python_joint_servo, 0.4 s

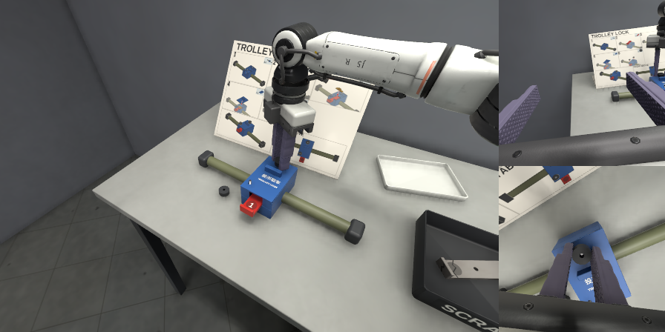R joints 98 17 -97 66 -81 89 119, 565 -100 884, 0 0 -100, -94 -33 0, 27. L joints -14 42 56 114 114 -70 139, 426 414 1056, 81 -58 -7, -58 -81 3, 128. Torso joints 278. Base. Camera 153 -4 1252, 73 -3 -68, -5 -100 0
right.servo_j([1.713, 0.292, -1.687, 1.145, -1.417, 1.558, 2.076])
right.gripper.move(0.027)
left.servo_j([-0.249, 0.730, 0.979, 1.996, 1.984, -1.216, 2.422])
left.gripper.move(0.128)
torso.move(0.278)
base.move(0.000, 0.000, 0.000)

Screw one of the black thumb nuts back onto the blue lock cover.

right.servo_j([1.714, 0.293, -1.688, 1.148, -1.416, 1.557, 2.120])
right.gripper.move(0.042)
